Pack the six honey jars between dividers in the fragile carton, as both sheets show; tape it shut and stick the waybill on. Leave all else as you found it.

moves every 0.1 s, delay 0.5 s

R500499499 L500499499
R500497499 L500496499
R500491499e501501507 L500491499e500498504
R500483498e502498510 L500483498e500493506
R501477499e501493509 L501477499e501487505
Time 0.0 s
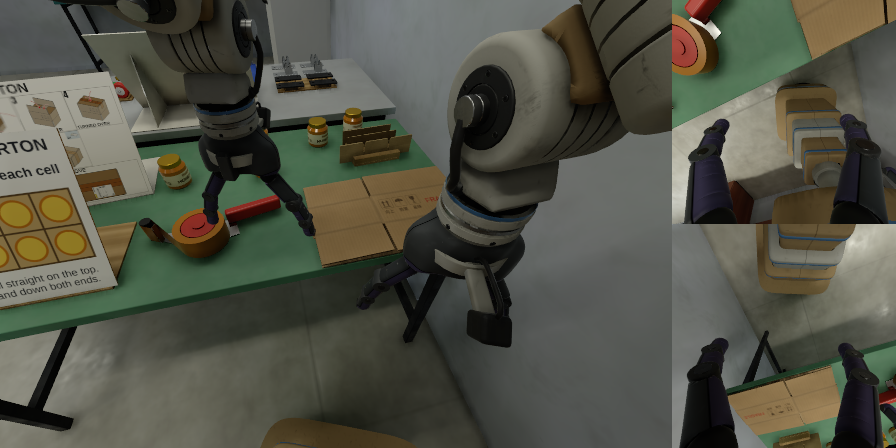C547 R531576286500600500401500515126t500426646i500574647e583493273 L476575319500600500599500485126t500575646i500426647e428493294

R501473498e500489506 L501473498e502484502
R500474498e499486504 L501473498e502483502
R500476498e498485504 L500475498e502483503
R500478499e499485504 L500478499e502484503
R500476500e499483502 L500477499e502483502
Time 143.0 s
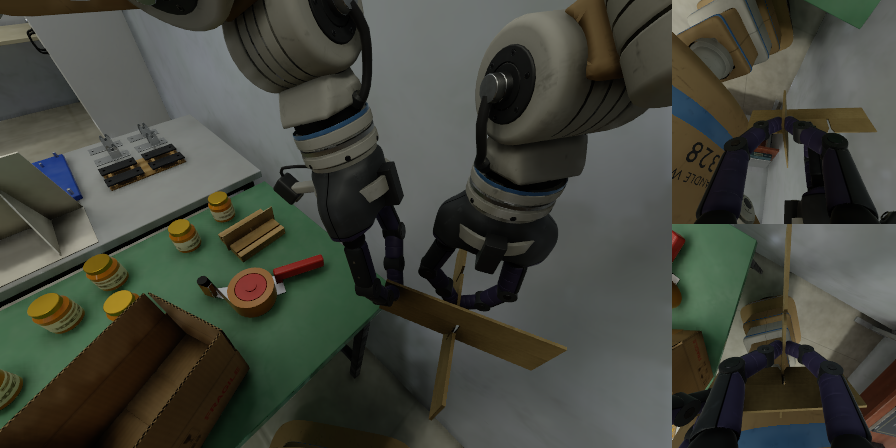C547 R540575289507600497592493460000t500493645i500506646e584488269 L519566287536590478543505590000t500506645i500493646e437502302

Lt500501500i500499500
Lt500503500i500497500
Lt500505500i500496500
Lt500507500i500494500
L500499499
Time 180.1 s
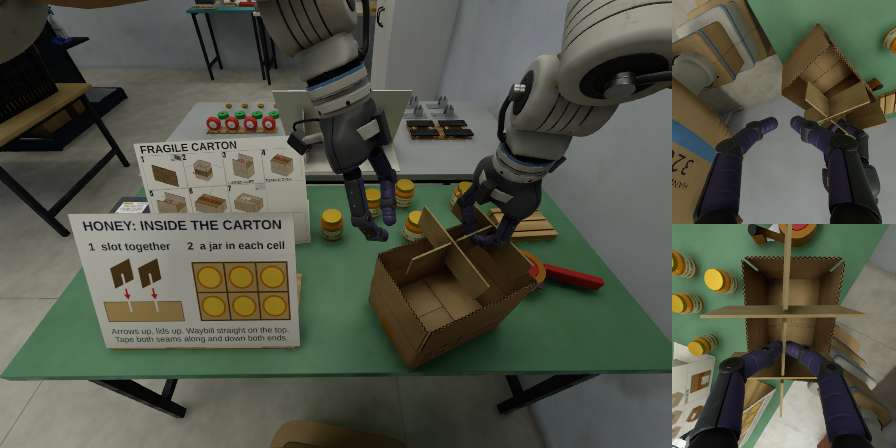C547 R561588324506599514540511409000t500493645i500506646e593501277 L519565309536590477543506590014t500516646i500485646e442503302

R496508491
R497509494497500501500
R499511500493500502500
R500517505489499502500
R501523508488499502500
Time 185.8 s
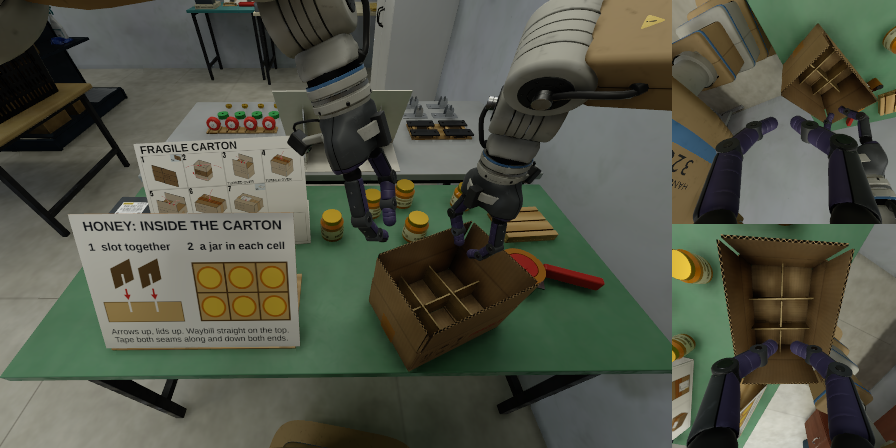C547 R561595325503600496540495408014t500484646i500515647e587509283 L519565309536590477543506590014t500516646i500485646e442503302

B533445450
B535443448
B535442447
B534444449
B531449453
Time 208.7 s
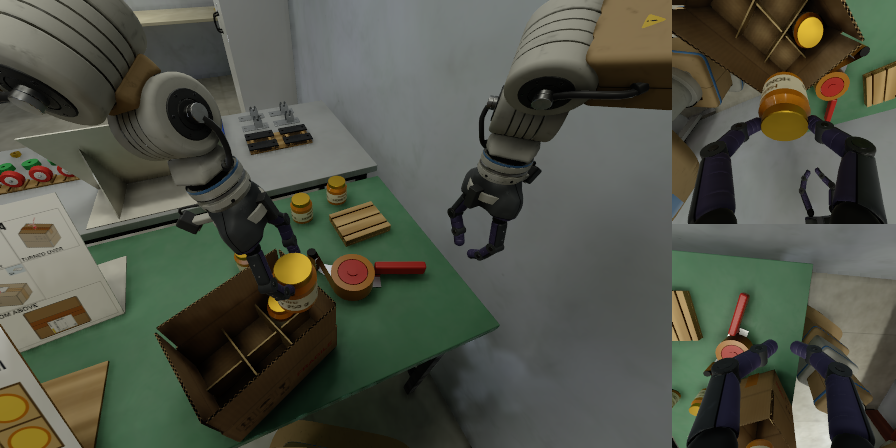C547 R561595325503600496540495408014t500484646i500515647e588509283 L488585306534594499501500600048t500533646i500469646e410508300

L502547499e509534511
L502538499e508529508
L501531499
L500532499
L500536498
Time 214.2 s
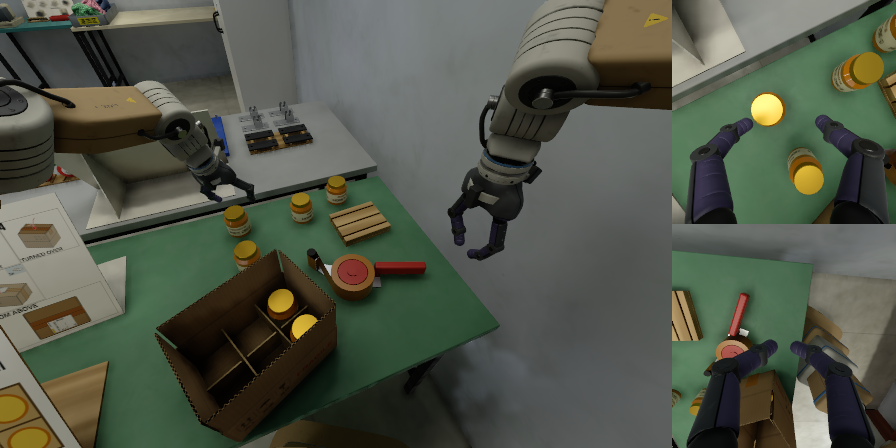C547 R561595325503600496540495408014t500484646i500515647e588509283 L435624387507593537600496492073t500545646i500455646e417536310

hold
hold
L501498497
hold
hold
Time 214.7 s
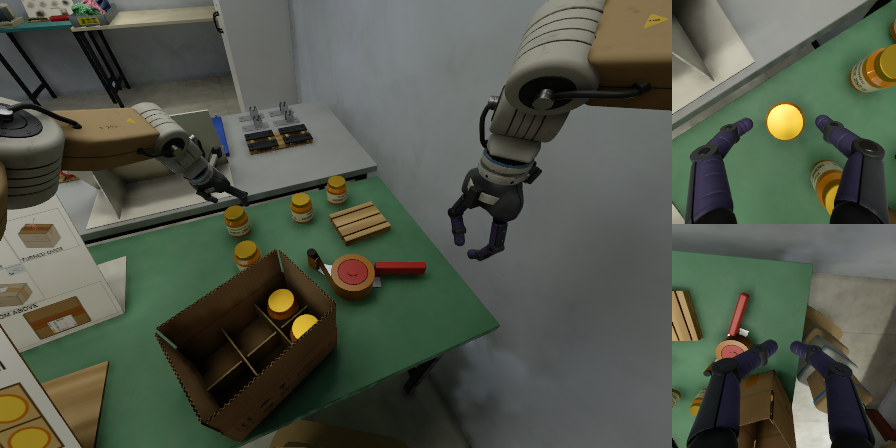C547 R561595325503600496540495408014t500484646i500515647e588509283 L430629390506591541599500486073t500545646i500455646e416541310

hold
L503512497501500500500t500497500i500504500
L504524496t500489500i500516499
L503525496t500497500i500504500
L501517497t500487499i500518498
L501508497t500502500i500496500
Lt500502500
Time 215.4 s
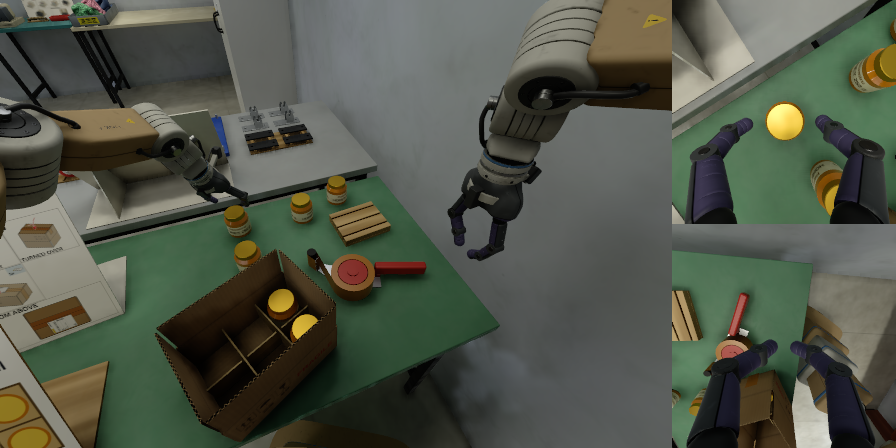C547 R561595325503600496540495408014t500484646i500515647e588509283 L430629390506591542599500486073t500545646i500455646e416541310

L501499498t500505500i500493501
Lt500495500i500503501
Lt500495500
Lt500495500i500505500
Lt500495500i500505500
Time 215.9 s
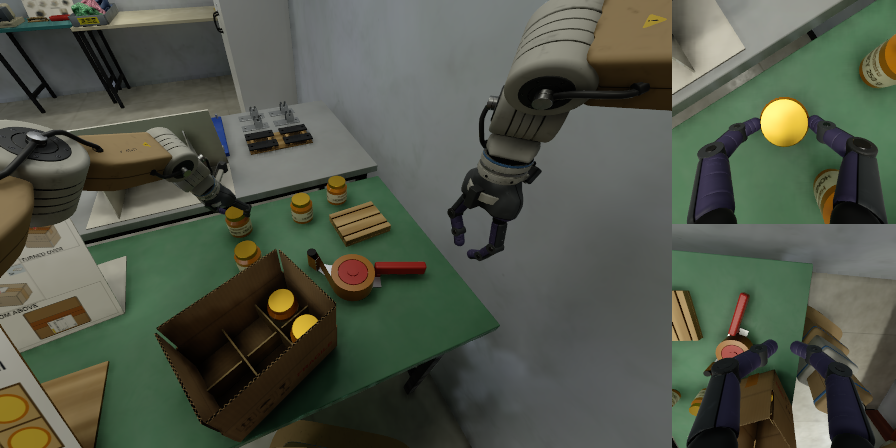C547 R561595325503600496540495408014t500484646i500515647e588509283 L431639389506591542599500486053t500536646i500466646e418548310

Lt500495499i500508498
Lt500486497i500522495
Lt500477493i500534488
Lt500475492i500536487
Lt500474492i500536487
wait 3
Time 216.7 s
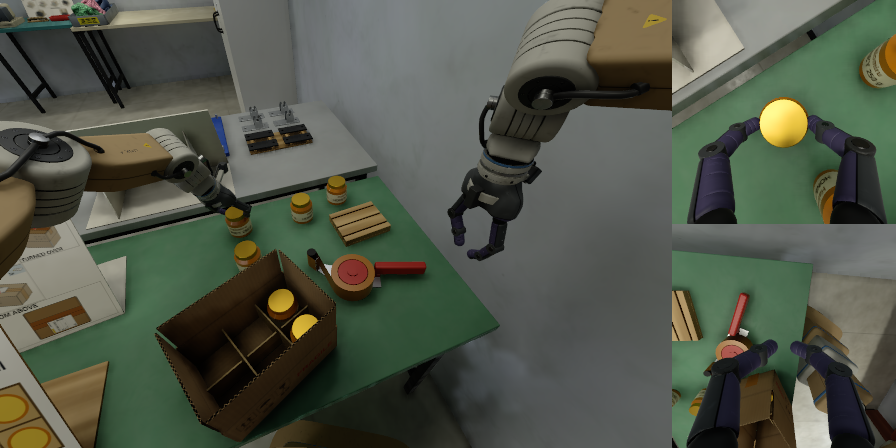C547 R561595325503600496540495408014t500484646i500515647e588509283 L431639389506591542599500486051t500534646i500466647e418549310

L501496497
hold
hold
hold
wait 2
L501495498
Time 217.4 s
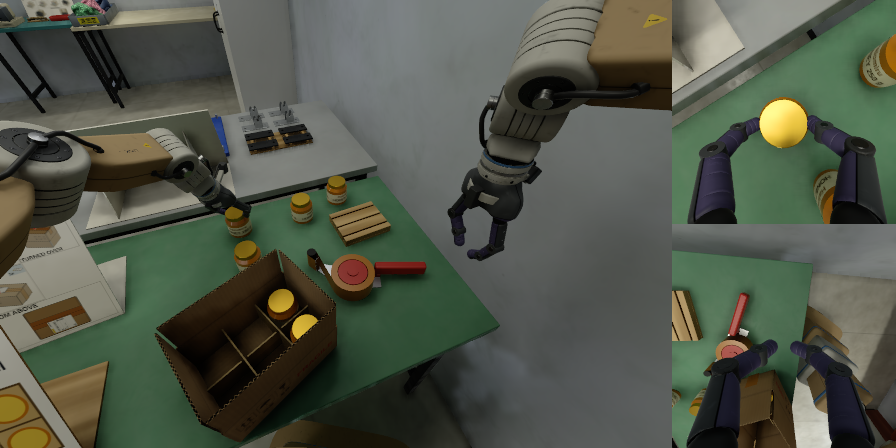C547 R561595325503600496540495408014t500484646i500515647e588509283 L431639389506591542599500486049t500533645i500467646e418549310

hold
hold
hold
L500485497
L501471495500499501500
L503454488498493503500
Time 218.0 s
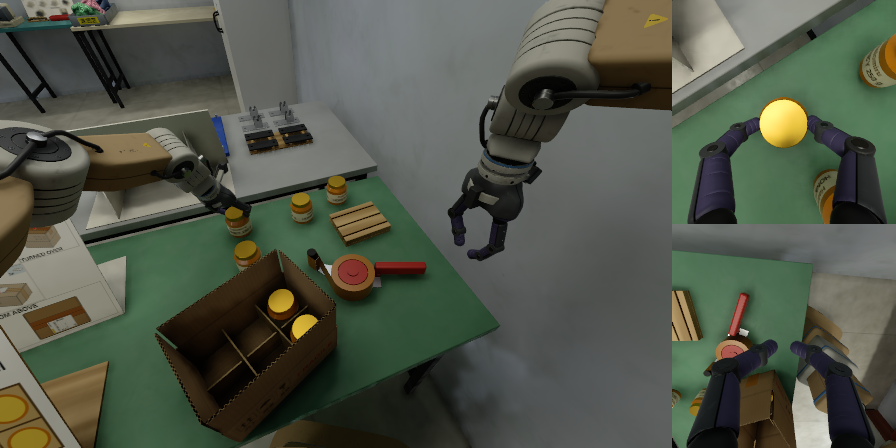C547 R561595325503600496540495408014t500484646i500515647e588509283 L431639389506591542599500486049t500533645i500467646e418548310

L505444478495486505500
L507441472495480504500
L507446470496475502500
L507454469497472499500
L509458468497470498500
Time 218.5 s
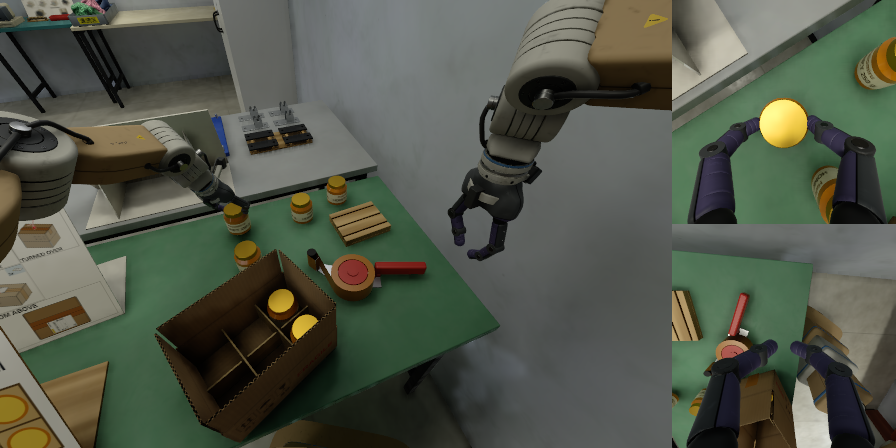C547 R561595325503600496540495408014t500484646i500515647e588509283 L431634389506591542599500486049t500533645i500467646e416544310

L510464468497470498500e517477498
L512468468498469497500e521473497
L512472468499469497500e522471495
L513474467499469497500e523471493
L513477467498469497500e524473492
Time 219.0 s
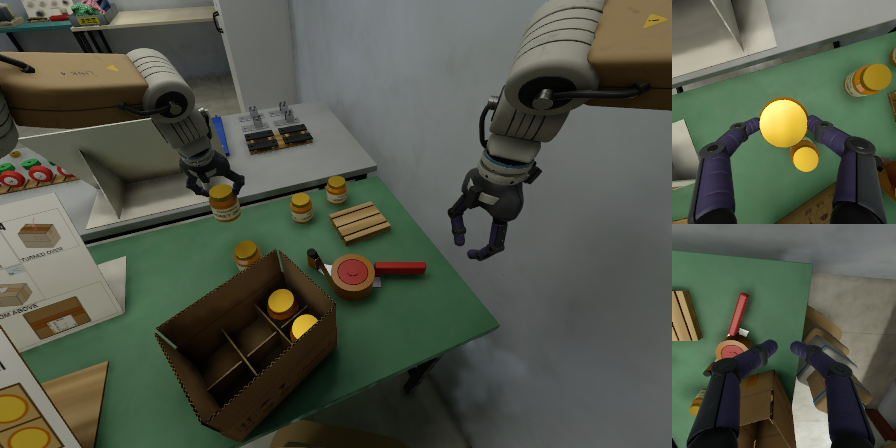C547 R561595325503600496540495408014t500484646i500515647e588509283 L434608376489593536598504521049t500533645i500467646e415526308

L513478468498469497500e524475491
L513480468499469497500e522478491
L513482468499469497500e520481491
L513484469499469497500e518484492
L513485469499469497500e516486492
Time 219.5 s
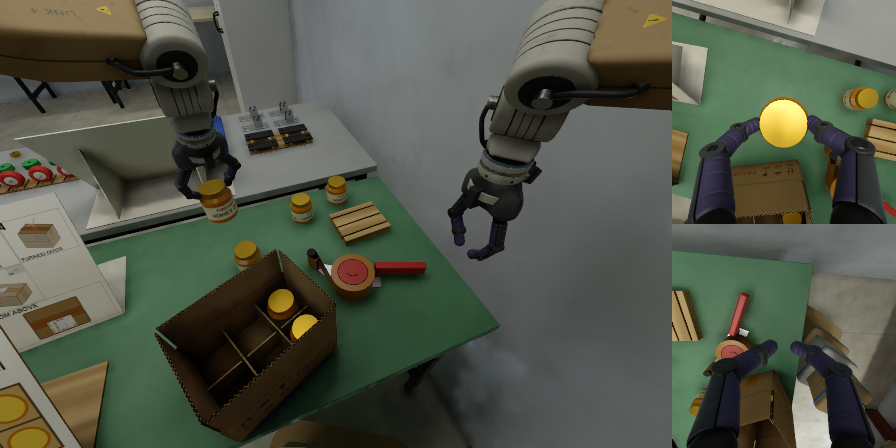C547 R561595325503600496540495408014t500484646i500515647e588509283 L439593361478594525573499568049t500533645i500467646e421511305

L513486469499469498500e515487491
L513487469498469498500e513489492
L513488470498470498500e510490492
L512489471498470498500e506492493
L511491471498470499500e504493494
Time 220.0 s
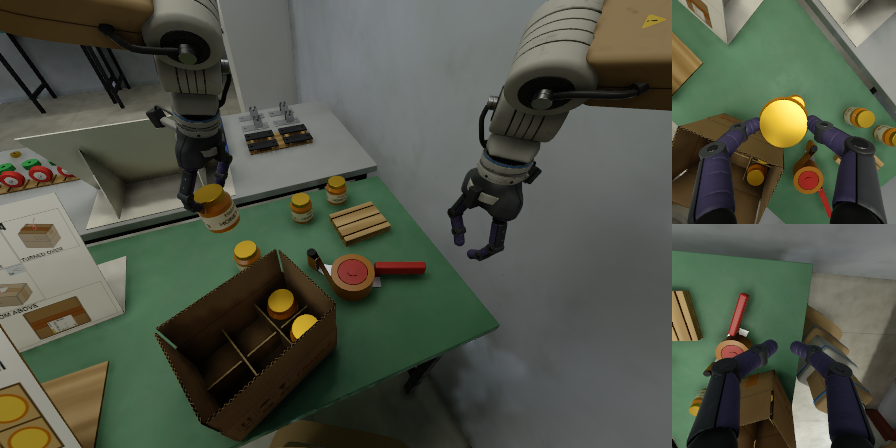C547 R561595325503600496540495408014t500484646i500515647e588509283 L446584345474596511527497596049t500533645i500467646e429499299

L511492471498470499500e500496496
L510493472498470499500e498497496
L510493473498470499500e496497497
L510494474498470500500e493500500
L509496475497471500500e489504503
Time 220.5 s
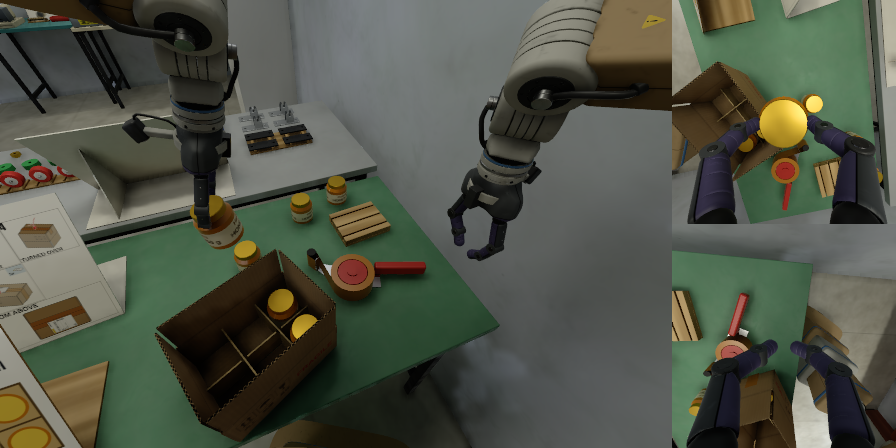C547 R561595325503600496540495408014t500484646i500515647e588509283 L452579330476597496474498597049t500533645i500467646e433493294

L509498475497472500500e488503501
L509499476497471500500e487503500
L510499477497471500500e485507503
L511501477496471500500e482511507
L510503479496472500500e482514508
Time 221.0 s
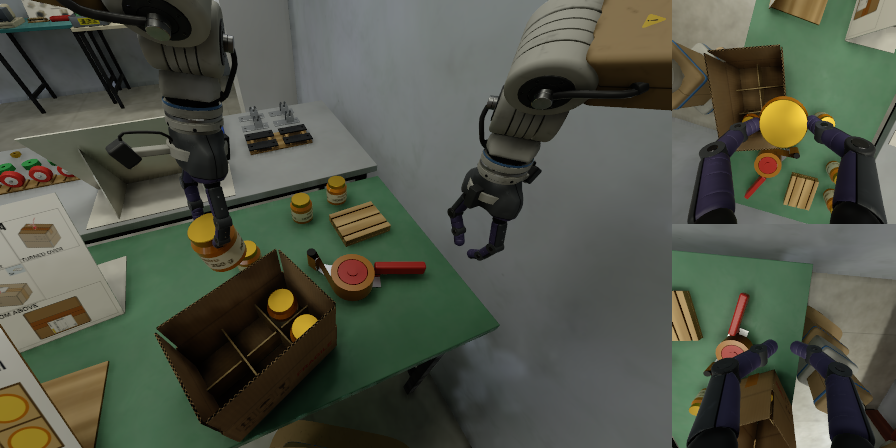C547 R561595325503600496540495408014t500484646i500515647e588509283 L457576317483597482428500570049t500533645i500467646e430491292

L511505479495471500500e482517509
L513508480494471500500e483520510
L516511481493470500500e484523511
L518515484493471500500e485529514
L518516487493472499500
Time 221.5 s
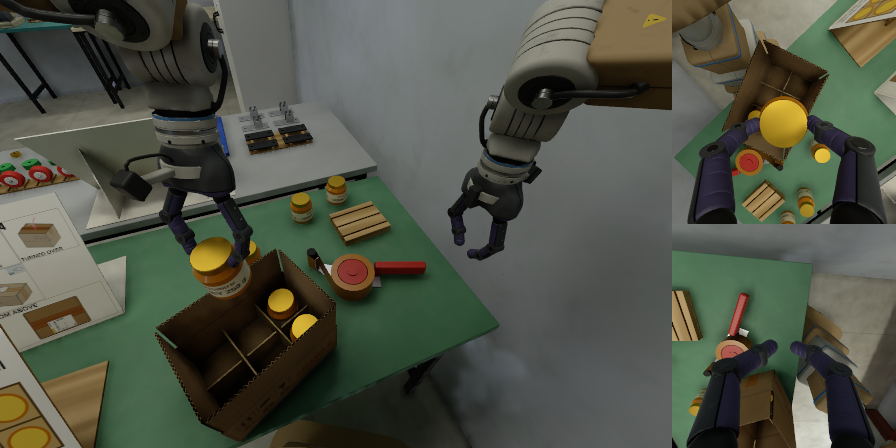C547 R561595325503600496540495408014t500484646i500515647e588509283 L463577305494596472403502526049t500533645i500467646e421493293

L512510492495482499500
L506503496
hold
L501498499
L500502499
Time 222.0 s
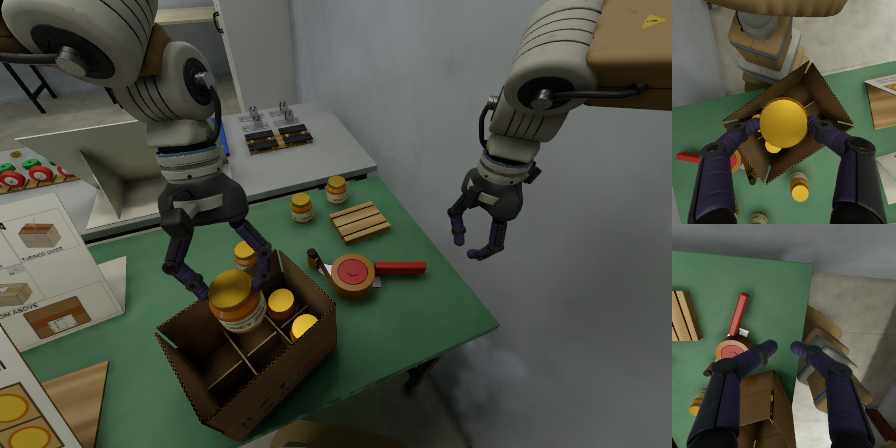C547 R561595325503600496540495408014t500484646i500515647e588509283 L470583296511592463404501473049t500533645i500467646e412504298

L500521499
L501541499
L501552498
L501553498e508532514
L501550497e511530511
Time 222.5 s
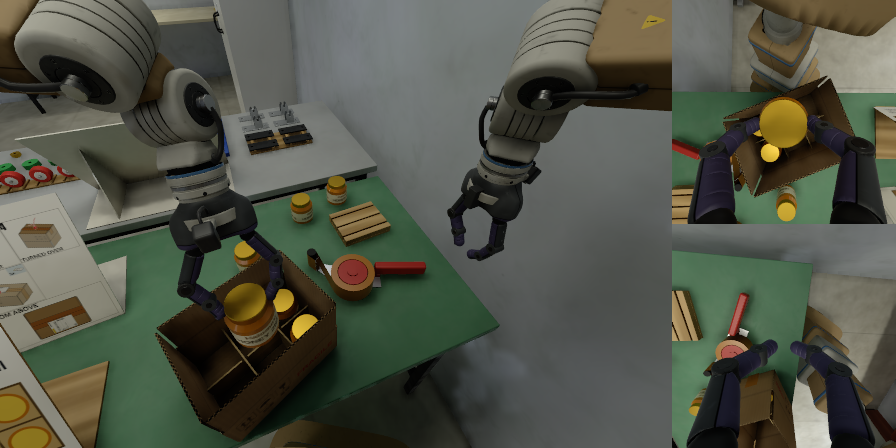C547 R561595325503600496540495408014t500484646i500515647e588509283 L474586294518591461409500459049t500533645i500467646e409510300

L502547496e510529510
L502538497e510525507
L501532498e507520506
L501533499
L500534499
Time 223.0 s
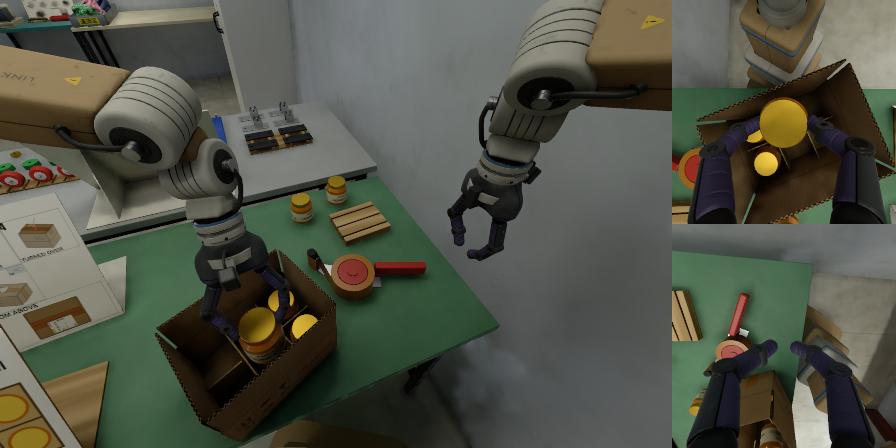C547 R561595325503600496540495408014t500484646i500515647e588509283 L474606293518590461409500459049t500533645i500467646e412522306

L500529499
L500520499t500481495i500528492
L500510498t500493499i500510499
Lt500501500i500499500
Lt500503500i500497500
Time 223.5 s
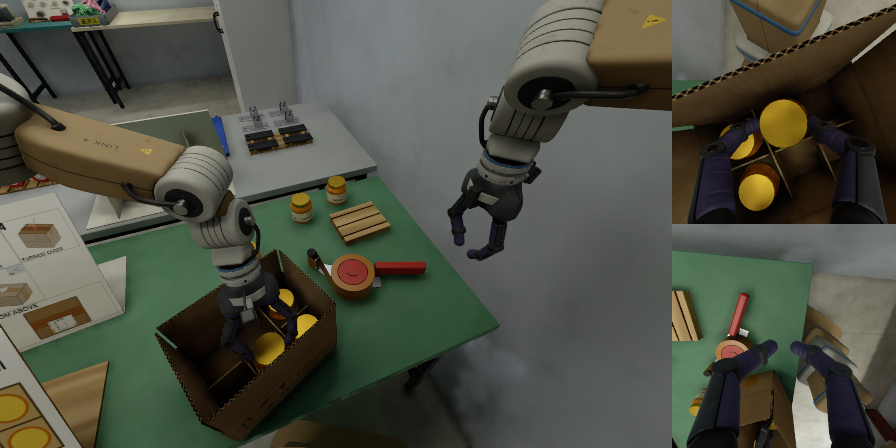C547 R561595325503600496540495408014t500484646i500515647e588509283 L475628293518590461409500459049t500533645i500467646e416535310

Lt500504500i500496500
hold
hold
Lt500501500
Lt500501500
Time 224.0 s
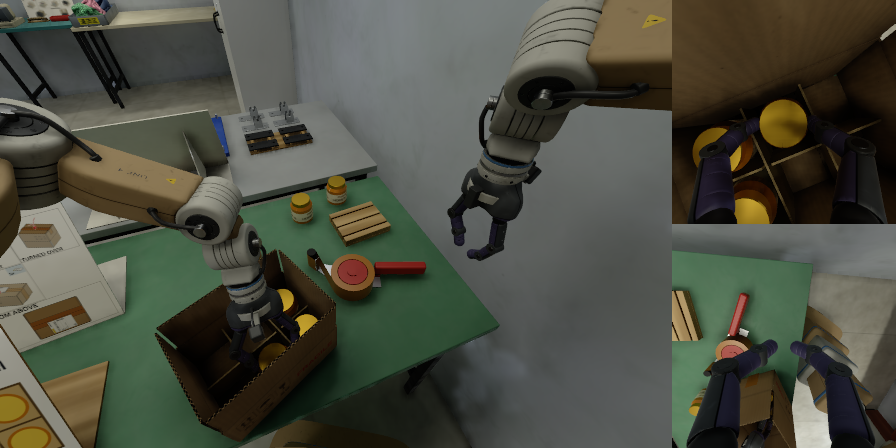C547 R561595325503600496540495408014t500484646i500515647e588509283 L475638293518590461409500459051t500534646i500466647e418542311

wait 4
L500500500
L500501500
hold
hold
L500485500
L499469501
L498450501e490465496
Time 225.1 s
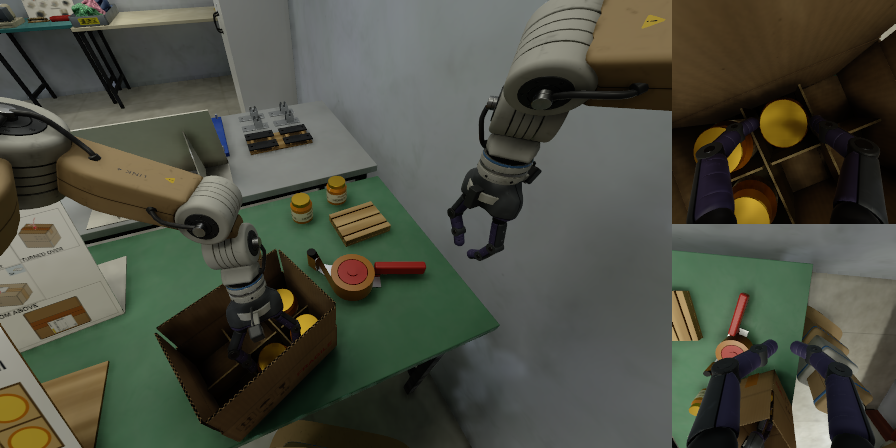C547 R561595325503600496540495408014t500484646i500515647e588509283 L475638293518591461409500459059t500538646i500462647e418542311

L496439502e489459492
L496433503e488457489
L496434503e490461487
L498443502499499500500e493468487
L501451501
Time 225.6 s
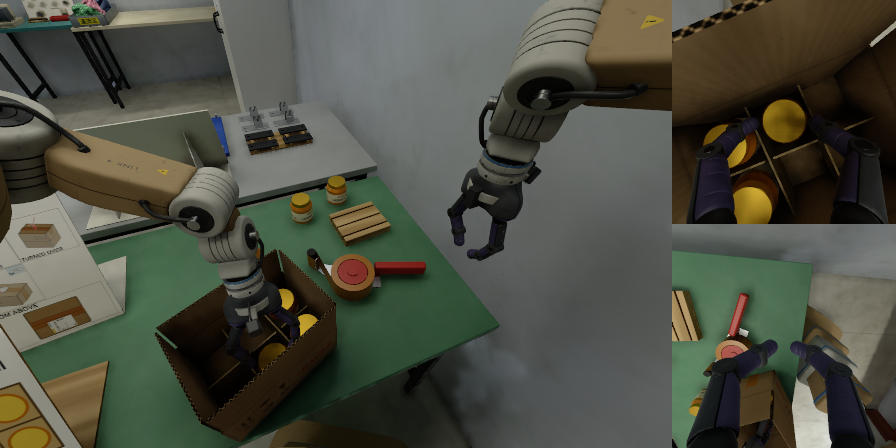C547 R561595325503600496540495408014t500484646i500515647e587509283 L474632293518591462409501459060t500538646i500462647e416538310

L501462499
L500468498499501501500
L500480498
hold
L500498498499501500500
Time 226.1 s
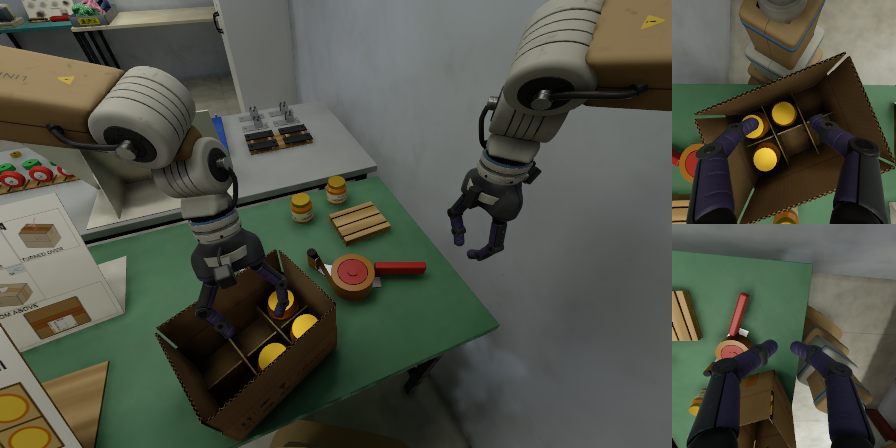C547 R561595325503600496540495408014t500484646i500515647e588509283 L472601295518591463409501458060t500538646i500462647e409518304

L500499498
hold
hold
B500499505
B500499513
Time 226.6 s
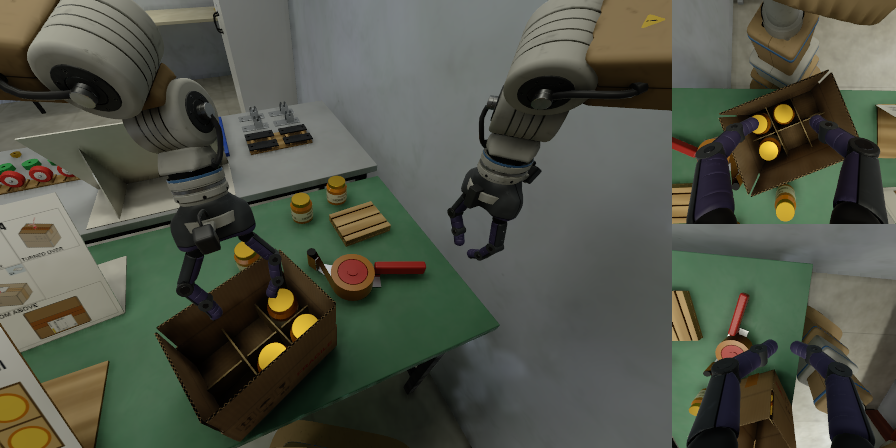C547 R561595325503600496540495408014t500484646i500515647e588509283 L472588295518591462409500458060t500538646i500462647e409511301

B500498523
L500499499 B500497533
B500496542
B500495551
B500494559
B500493566
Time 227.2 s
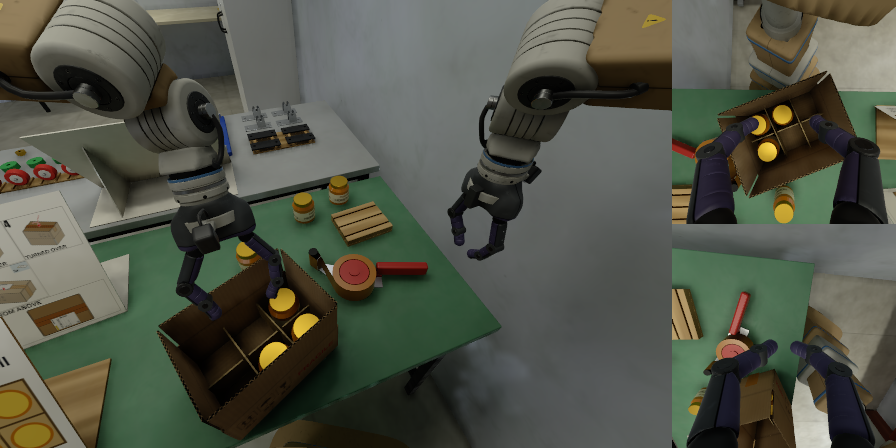C547 R561595325503600496540495408014t500484646i500515647e587509283 L472588295518590461409500459060t500538646i500462647e409511301

B500493573
B500492577
B500492580
B500492584
B500492585
